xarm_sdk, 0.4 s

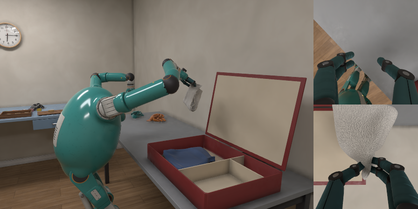R 622 -150 452, 81 0 -58, -2 100 -3, 6, tips 0 -10 143, 12 15 145, -12 11 145. L 368 364 247, 7 5 -100, 75 -66 2, 54, tips 0 36 146, 12 -35 147, -12 -35 146. Base. Camera -238 -1427 608, 41 89 -18, 91 -42 0
right.set_servo_cartesian([622.1, -150.3, 452.4, -176.6, 54.5, -176.0])
right.set_gripper_position(43)
right.move_thumb(0.0, -10.4, 142.7)
right.move_index(11.5, 15.3, 145.1)
right.move_middle(-11.5, 11.0, 145.0)
left.set_servo_cartesian([367.9, 364.3, 247.1, 178.9, -4.8, 48.5])
left.set_gripper_position(364)
left.move_thumb(0.0, 36.2, 145.6)
left.move_index(11.5, -34.9, 146.7)
left.move_middle(-11.5, -35.0, 146.4)
base.move(0.0, 0.0, 0.0)

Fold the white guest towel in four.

right.set_servo_cartesian([622.5, -151.3, 452.2, -176.8, 54.5, -176.2])
right.set_gripper_position(0)
right.move_thumb(0.0, 9.6, 131.7)
right.move_index(11.5, -1.8, 138.1)
right.move_middle(-11.5, -6.1, 137.0)
left.set_servo_cartesian([368.5, 363.6, 247.0, 179.0, -4.8, 48.5])
left.set_gripper_position(366)
left.move_thumb(0.0, 36.1, 145.6)
left.move_index(11.5, -34.9, 146.8)
left.move_middle(-11.5, -34.8, 146.4)
base.move(-0.4, 70.4, 0.1)
